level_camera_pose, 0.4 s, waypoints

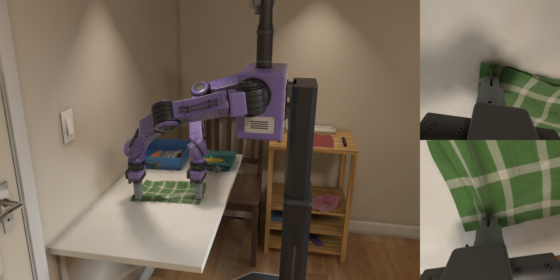R -50 725 1483, 0 100 0, 20 0 98, 2. L -306 725 1486, 1 100 0, 11 0 99, 2. Base. Camera 1526, 0 31 95, 100 0 0
R488681621500600500520500598002 L423681622501600500511500599002 B500500500

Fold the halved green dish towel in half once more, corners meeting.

R487684620501600500519500598017 L423682621501600500511500599022
